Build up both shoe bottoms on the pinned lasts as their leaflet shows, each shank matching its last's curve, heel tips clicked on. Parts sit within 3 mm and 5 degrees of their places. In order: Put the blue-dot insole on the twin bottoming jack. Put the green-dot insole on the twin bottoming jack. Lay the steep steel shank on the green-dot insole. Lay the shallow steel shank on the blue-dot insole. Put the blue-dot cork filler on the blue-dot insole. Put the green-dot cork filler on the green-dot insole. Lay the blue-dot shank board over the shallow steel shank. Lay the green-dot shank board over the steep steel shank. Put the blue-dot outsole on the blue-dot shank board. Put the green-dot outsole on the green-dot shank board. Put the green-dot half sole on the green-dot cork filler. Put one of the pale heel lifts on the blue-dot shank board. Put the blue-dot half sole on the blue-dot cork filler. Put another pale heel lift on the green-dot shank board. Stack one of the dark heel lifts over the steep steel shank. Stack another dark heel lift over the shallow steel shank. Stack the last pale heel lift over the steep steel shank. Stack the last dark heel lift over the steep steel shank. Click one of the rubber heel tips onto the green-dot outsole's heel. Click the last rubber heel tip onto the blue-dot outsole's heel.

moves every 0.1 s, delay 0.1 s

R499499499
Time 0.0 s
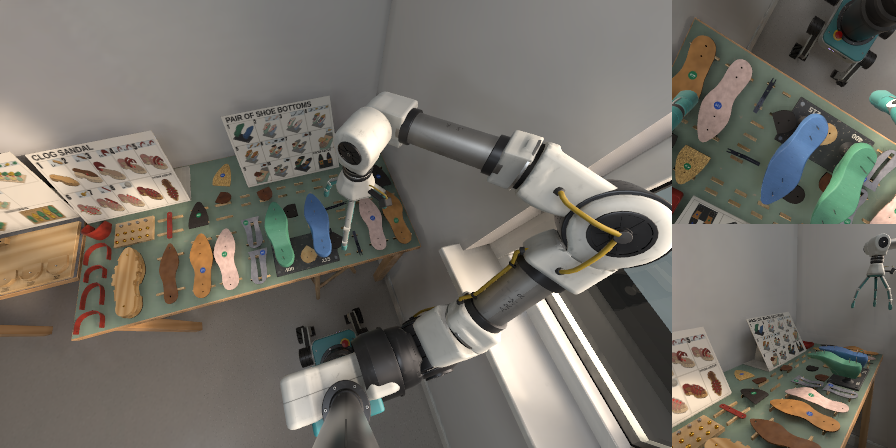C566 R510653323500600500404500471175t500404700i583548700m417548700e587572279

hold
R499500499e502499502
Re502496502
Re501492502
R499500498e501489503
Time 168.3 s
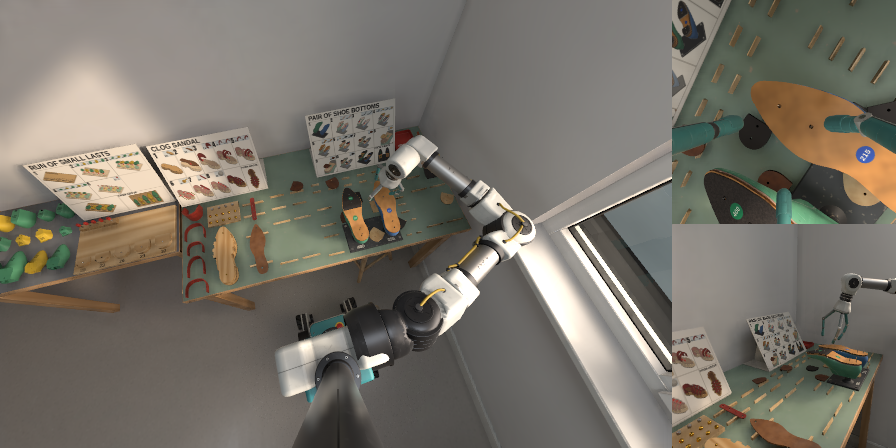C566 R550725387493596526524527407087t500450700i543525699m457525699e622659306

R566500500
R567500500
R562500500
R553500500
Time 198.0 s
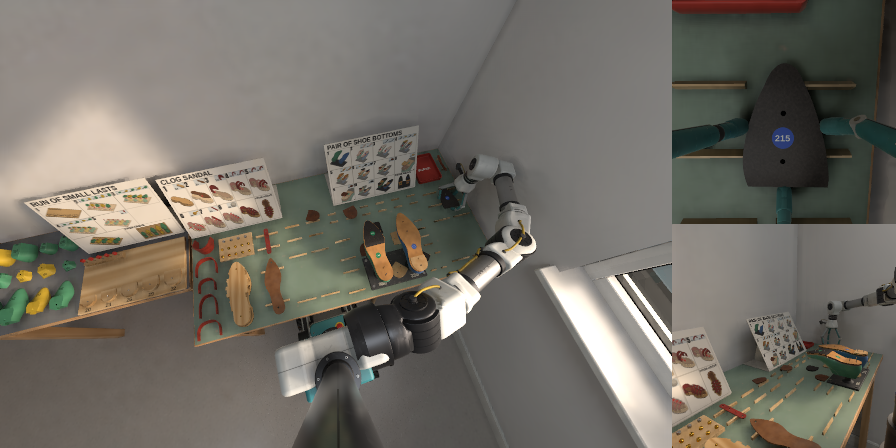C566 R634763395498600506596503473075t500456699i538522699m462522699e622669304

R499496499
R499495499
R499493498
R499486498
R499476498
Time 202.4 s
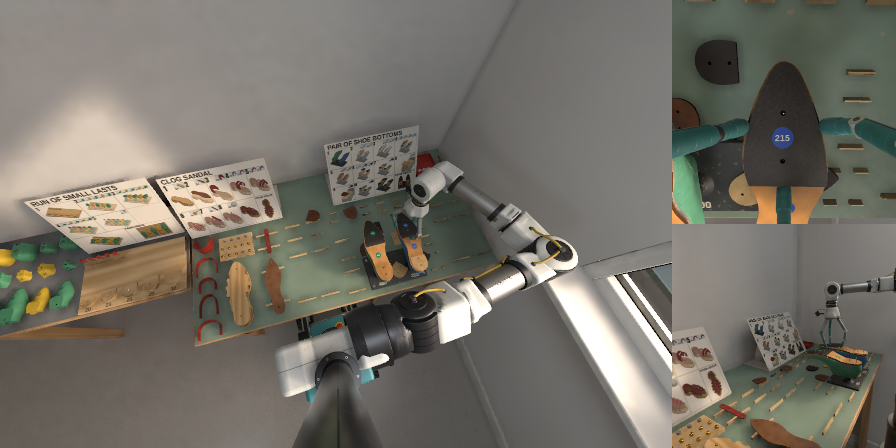C566 R571736348503600492597495474075t500456699i538522700m462522700e631653290

Rt500498500i502501500m499501500
Rt500498500i502502500m498501499
Rt500497500i503502500m497501500
Rt500496500i504502500m496502500
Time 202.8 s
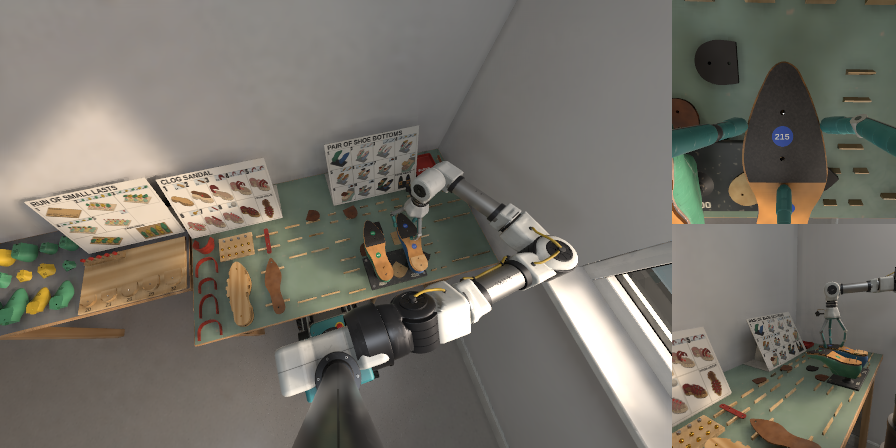C566 R571736348503600492597495474080t500454699i540523699m460523699e631653290

Rt500496500m497502500
Ri502501500
hold
R499492499
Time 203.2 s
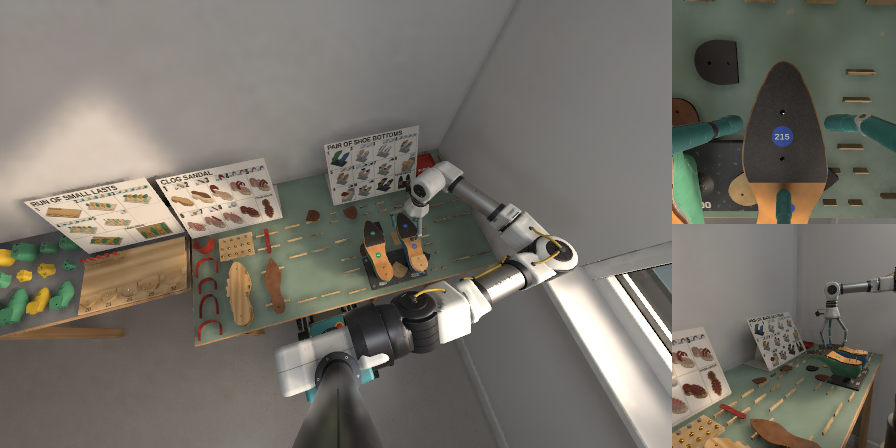C566 R571736348503600492597495474088t500449699i544525699m456525699e631653290

R499481499
R501473502
R504474507
R507481515
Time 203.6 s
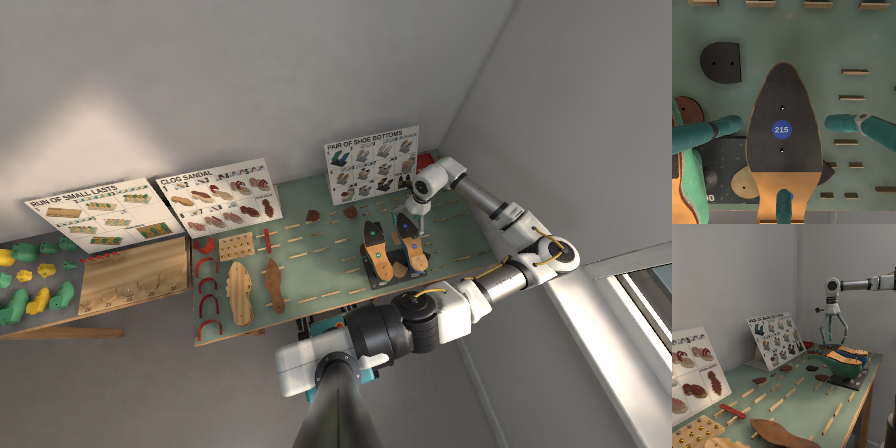C566 R572729349503600493597495474088t500449699i544525699m456525699e631652290

R510487522
R509492521
hold
R502497504
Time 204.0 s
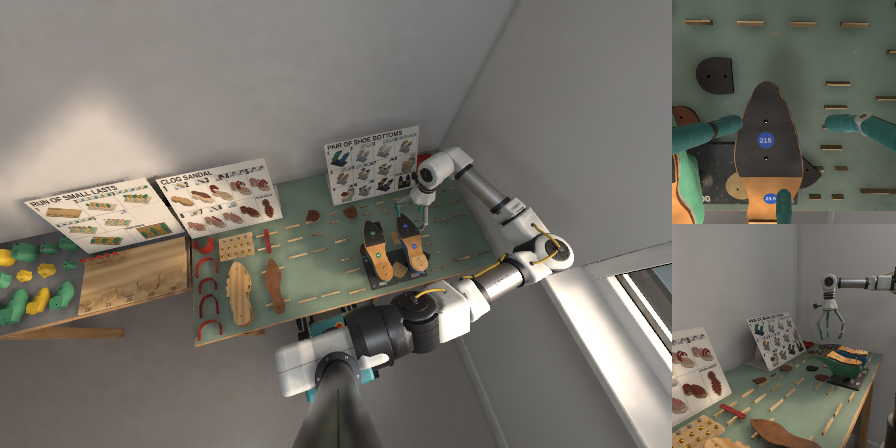C566 R575726356503600492597495474088t500449699i544525699m456525699e630655293

hold
hold
R499499499
B500504500
B498516500
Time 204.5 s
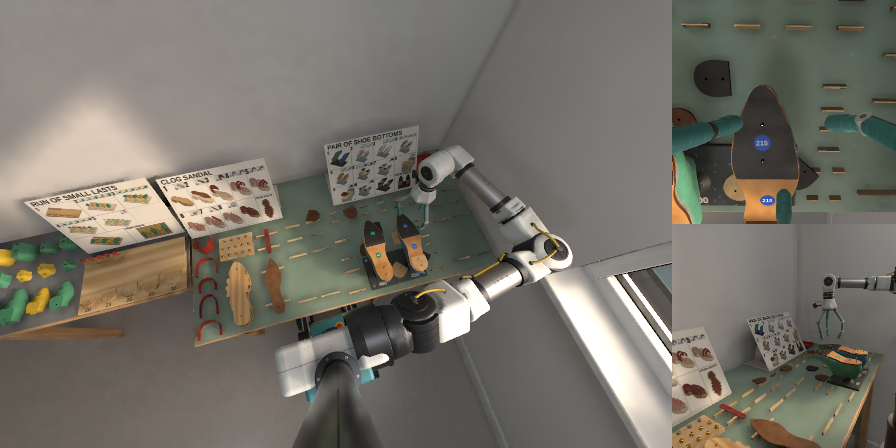C566 R575726356503600492597495474088t500449699i544525699m456525699e629655293

B496532500
B495545500
B495550500
B495546500
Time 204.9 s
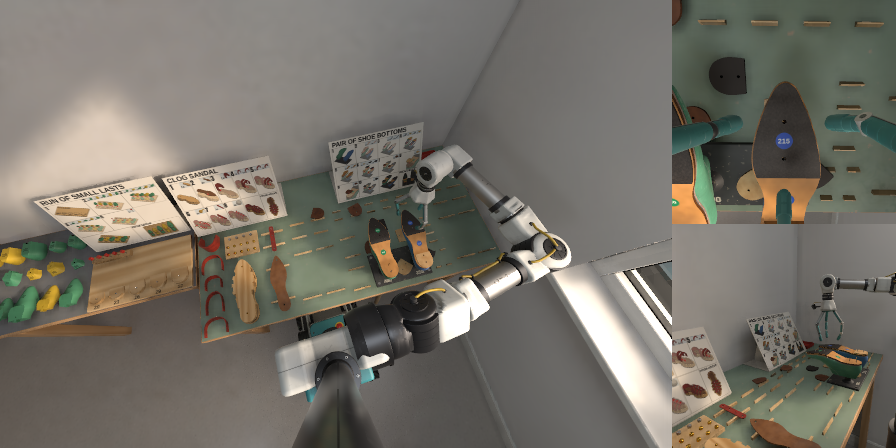C566 R571726355502600493597496474088t500449699i544525699m456525699e622655291

B496533500
B498514500
R510504502500500501500
hold
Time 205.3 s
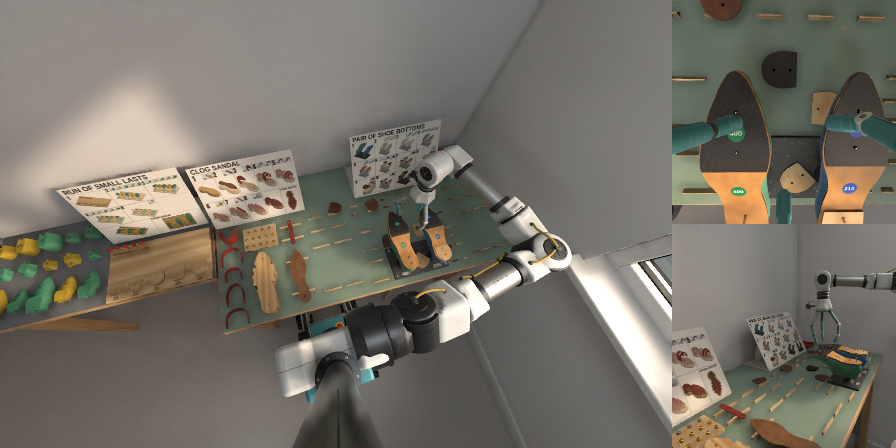C566 R579724357504600493597494475088t500449699i544525699m456525699e637654295

hold
hold
hold
hold
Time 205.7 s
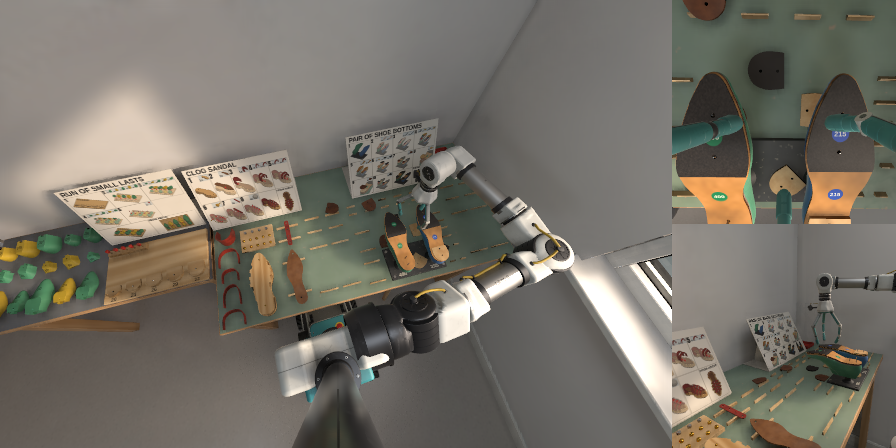C566 R576726356502600493597496475088t500449699i544525699m456525699e629654292

hold
hold
hold
hold
